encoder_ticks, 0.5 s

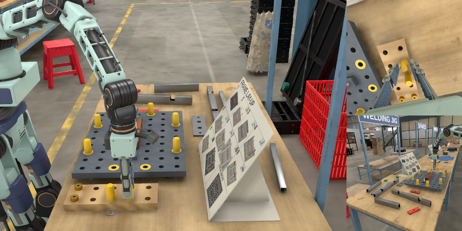R joints 29 66 -25 64 29 55 -57, 504 -423 886, 0 0 -100, -1 -100 0, 37. Torso joints 450. Base. Camera 634 -1331 1523, 0 91 -42, 100 -1 -2
2378,2804,1762,2775,2374,2679,1404,37,450,0,0,2048

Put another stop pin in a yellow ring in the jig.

2376,2804,1760,2775,2372,2679,1404,13,450,0,0,2048
